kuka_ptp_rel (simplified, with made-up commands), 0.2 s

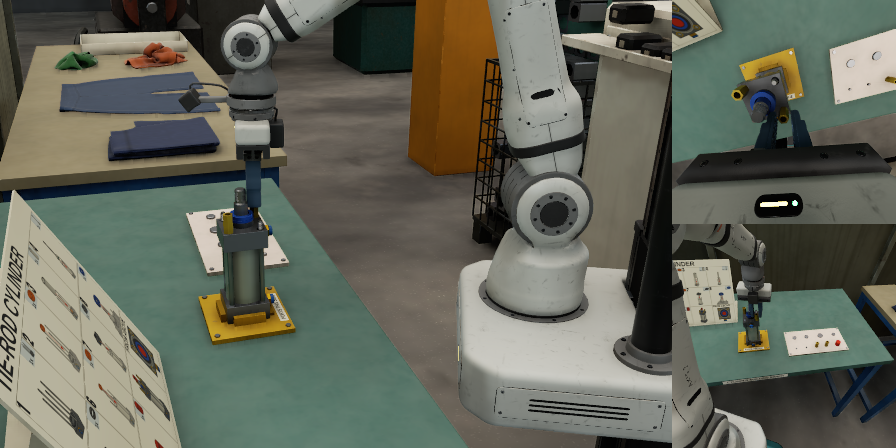R joints -5 9 115 1 56 170, 488 43 188, 0 1 -100, 26 -97 -1, 19. Torso joints 474. Base. Camera 229 1040 573, 12 -91 -39, -99 -14 1

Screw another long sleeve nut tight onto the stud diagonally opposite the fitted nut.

PTP_REL {A1 0.01, A2 -0.04, A3 -0.02, A4 0.01, A5 0.03, A6 -0.40}
GRIP(28.8)
